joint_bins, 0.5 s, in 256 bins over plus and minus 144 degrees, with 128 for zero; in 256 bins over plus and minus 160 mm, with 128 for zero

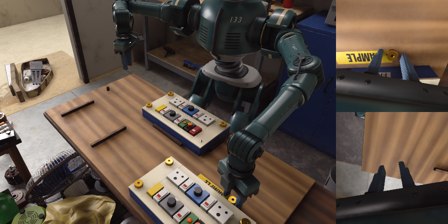R joints 92 82 -84 129 -84 96 120, 332 -328 139, 0 0 -100, 96 29 1, 31. L joints 94 30 -118 47 -70 74 -13, 614 322 28, 0 1 -100, 44 90 1, 39. Torso joints 351. Base. Camera 1070 424 672, -64 -46 -61, -58 81 0

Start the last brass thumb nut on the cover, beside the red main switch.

128 128 128 128 128 128 128 71 128 128 128 128 128 128 128 0 128 128 128 128
